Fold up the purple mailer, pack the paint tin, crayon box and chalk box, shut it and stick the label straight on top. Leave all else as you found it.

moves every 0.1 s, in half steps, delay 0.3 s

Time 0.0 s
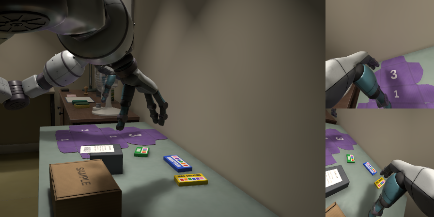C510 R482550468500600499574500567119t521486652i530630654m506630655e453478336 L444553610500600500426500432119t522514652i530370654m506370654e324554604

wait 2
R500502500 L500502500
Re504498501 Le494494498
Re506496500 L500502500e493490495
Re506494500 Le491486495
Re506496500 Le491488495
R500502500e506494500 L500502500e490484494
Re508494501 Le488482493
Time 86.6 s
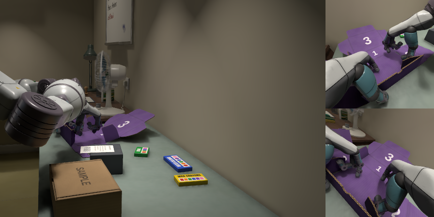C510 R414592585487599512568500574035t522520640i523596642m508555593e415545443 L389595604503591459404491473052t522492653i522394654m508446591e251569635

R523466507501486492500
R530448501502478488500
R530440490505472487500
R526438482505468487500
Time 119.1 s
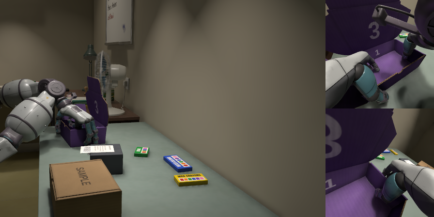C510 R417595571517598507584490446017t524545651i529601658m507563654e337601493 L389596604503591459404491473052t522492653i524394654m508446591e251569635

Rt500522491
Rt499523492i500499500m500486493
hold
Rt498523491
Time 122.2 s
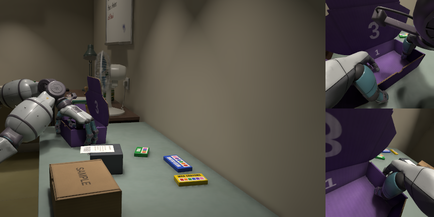C510 R417595571517598507584490446011t527547654i529591654m506567657e337601493 L389596604503591459404491473052t521492653i524393654m508446591e251570635

Rt494480499i500510501m500513499
Rt496486499m500511499
Rt497492500i501501500
Ri501499500
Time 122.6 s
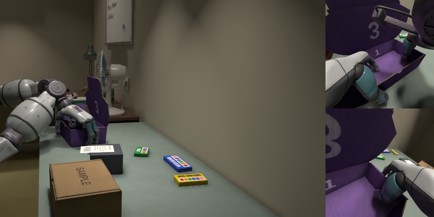C510 R418595571517598507583490446035t524535653i529601654m506578655e338601493 L389596604503591459404491473052t521492653i524394654m508446591e251569635

Rt498499501i500498500m500501500
Rt498500501i500497500
Rt498501501i500497500
Rt498501501i500497500
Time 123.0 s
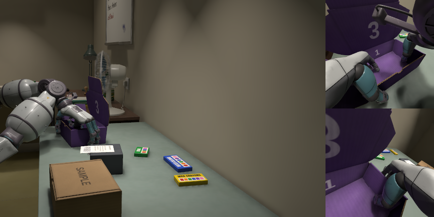C510 R418595571517598507583490446049t521525653i530603655m506586654e338601494 L389596604503591459404491473052t521492653i524393654m508446591e251569635

Rt498502500i500497500
Rt498502500i500497500
Rt498503500i500497500
Ri500497500
Rt498504500i500497500
Ri500497500
Rt499504499i500497500
Ri500497500
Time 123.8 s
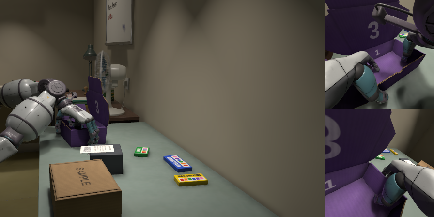C510 R418595571516598507583490446044t521527654i530597655m506586654e338601494 L389596604503591459404491473052t521492653i524393654m508446591e251569635

R506504500498498499500t499504499i500497500
R510494502496490499500i500497499
R516484504493480497500i500497500
R515478506490476494500t500503500i500497500
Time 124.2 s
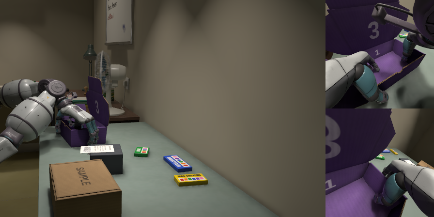C510 R418595571516598507583490446041t521529653i530593655m506586654e338601494 L389596604503591459404491473052t521492653i524393654m508446591e251569635

R510480506488476491500i500497500e536494473
R509482505487478489500t501503500i500497500
R507482505485480488500i500497500
R504484506484482485500
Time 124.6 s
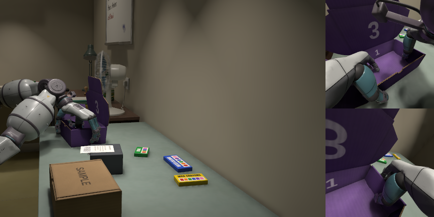C510 R420591572519598504590484459038t520530653i530590655m506586654e344600489 L389596604503591459404491473052t521492653i524393654m508446591e251569635

R502486505484482485500t499504499
R502488507485480483500
R502488505486480482500
R500490506488482480500e527494463
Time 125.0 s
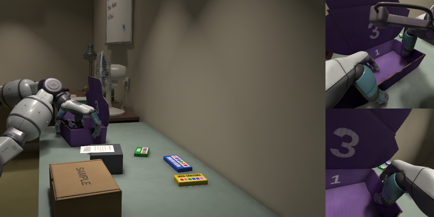C510 R421587572529596497592471474037t522529654i530587655m506586654e350599484 L389596604503591459404491473052t521492653i524394654m508446591e251569635

R498490506490484481500e521496463
R498490506491482479500e498502467
R495492507491480479500t497505498i501497499e481508471
R495496507489478483500t496505498e492504465
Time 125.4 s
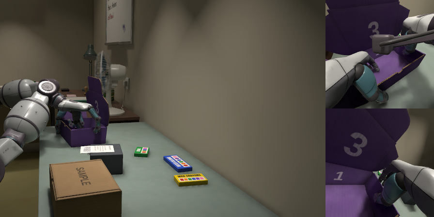C510 R421584573543590492590457489038t523529654i529588655m506586654e355598477 L389596604503591459404491473052t521492653i524394654m508446591e251569635

R500500506489476489500i501496499e513496456
R503504503491474496500t497502500i500498500
R506506502492476499500t498504500i500497500m500499500
R506506502t499506500m500498500
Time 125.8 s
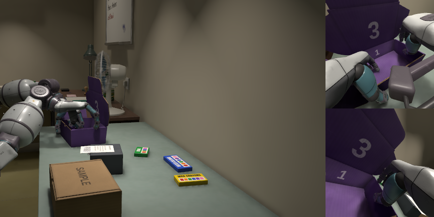C510 R420581574555583493583445505036t523530653i530587654m506586654e354599470 L389596604503591459404491473053t521492653i524393654m508446591e251569635

R506506500497494501500t499507499i500497500
Ri500497499
Rt497503499
R506506500t497501500i500498500
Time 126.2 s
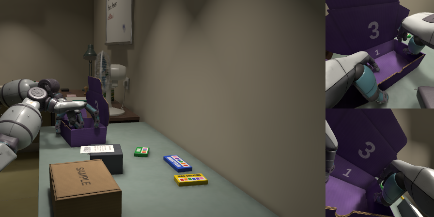C510 R420581575557582497581444518033t524532653i530585654m506585654e356598465 L389596604503591459404491473052t521492653i524393654m508446591e251569635

R508504501t497497500i500502500m500503500
R510500502501498503500t497491500i500508500m500508500
R510498502t497488500i500511500m500511500
R509498504500498504500t497489500i500509500
R507500503500496506500t496491500
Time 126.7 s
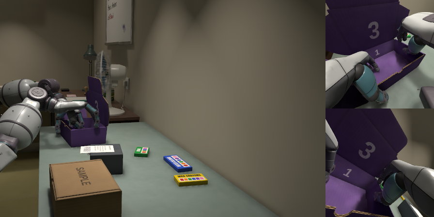C510 R420581575557582498581444519033t524532653i530585654m506586654e357598465 L389596604503591459404491473052t521492653i524393654m508446591e251569635

R510504502500496506500t496493500
R511506498500496506500t496495500
R511506498500496506500t496496500
R511506498500496506500t495498500
